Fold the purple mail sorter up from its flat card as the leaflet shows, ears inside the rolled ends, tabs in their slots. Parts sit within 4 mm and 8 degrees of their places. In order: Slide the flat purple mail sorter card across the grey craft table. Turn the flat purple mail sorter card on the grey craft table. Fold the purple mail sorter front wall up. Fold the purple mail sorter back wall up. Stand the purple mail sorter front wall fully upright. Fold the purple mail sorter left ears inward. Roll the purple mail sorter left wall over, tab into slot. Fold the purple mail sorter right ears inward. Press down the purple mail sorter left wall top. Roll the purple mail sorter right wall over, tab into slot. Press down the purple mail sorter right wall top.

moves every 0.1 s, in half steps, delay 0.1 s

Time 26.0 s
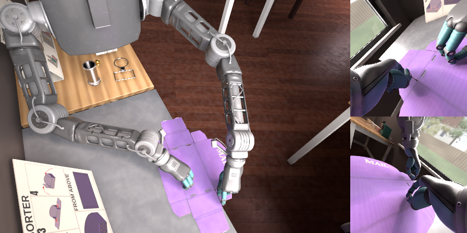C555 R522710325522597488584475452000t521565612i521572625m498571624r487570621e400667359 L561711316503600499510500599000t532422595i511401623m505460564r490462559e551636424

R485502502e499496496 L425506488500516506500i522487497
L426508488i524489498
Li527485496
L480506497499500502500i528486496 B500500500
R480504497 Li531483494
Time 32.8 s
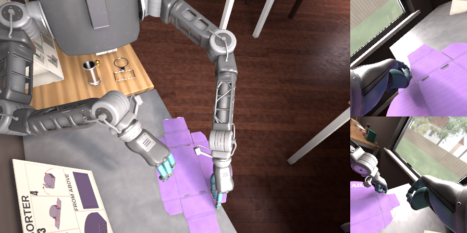C555 R501652312519597485578476443000t521565612i521573625m498571624r487570621e388646344 L555712315500600500473500596000t532422595i529390621m505460564r490462559e552630423

L450506495500506500500
L427504493502510501500e488492484
L419504494502512501500
L420504497502514499500i501502500
L422504504502514499500
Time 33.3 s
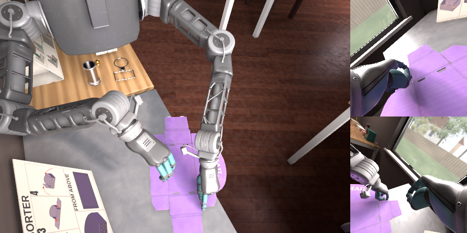C555 R501652312519597485578476443000t521565612i521573625m498571624r487570621e388646344 L540712314500600500480500598000t532422595i528389621m505460564r490462559e550629421

L421504508502512501500i501503501
L422504514502512501500i501503501
L422502518502512501500e496494493
L425504525502512501500i501504501e499492498
L428504530502514501500e501496502
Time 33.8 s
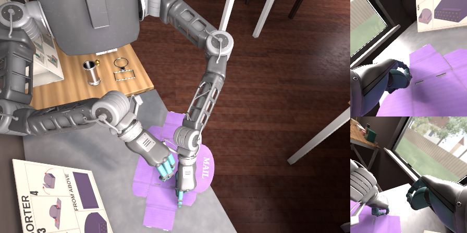C555 R501652312519597485578476443000t521565612i521573625m498571624r487570621e388646344 L520712316500600500491500600000t532422595i528390621m505460564r490462559e549629419

L428504534502514501500e503502505
L445504528502510501500i501504501e501502502
L473504515i501504502e500500500
Li501503502e500500500
hold
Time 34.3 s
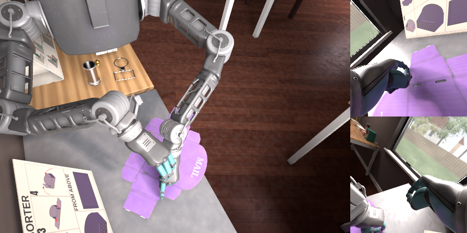C555 R501653312519597485578476443000t521565612i521573625m498571624r487570621e388646344 L507712322500600500498500600000t532422595i529391621m505460564r490462559e549629420

hold
L471504521502504501500
L447504542502508501500
L438504552502510499500i500502500e505500505
L440504554502510499500e505498505
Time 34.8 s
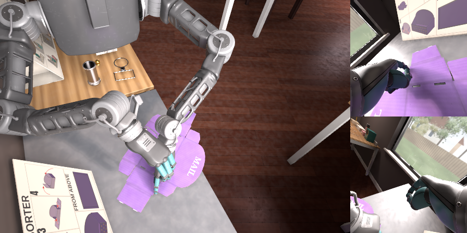C555 R501652312519597486579476443000t521565612i521573625m498571624r487570621e388646344 L499712329500600500503500600000t532422595i529391622m505460564r490462559e550629421

L444502555502510501500e506502508
L445502558502510501500e506502508
L448502561502510501500e508504510
L452502562502510501500i500502501e506508510
L456502565500510500500e509506513
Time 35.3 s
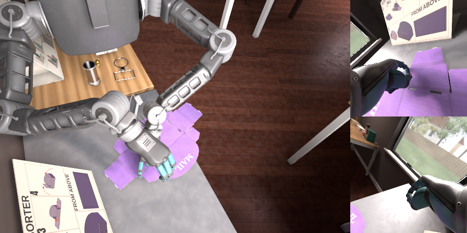C555 R501652312519597486579476443000t521565612i521573625m498571624r487570621e388646344 L486712342500600500511500599000t532422595i529391621m505460564r490462559e552630423

L461502568500510500500i500502501
L465502569502510499500i500501501
L467502570502510499500
L470502571502510501500e510504517
L474502574502510501500e511504520
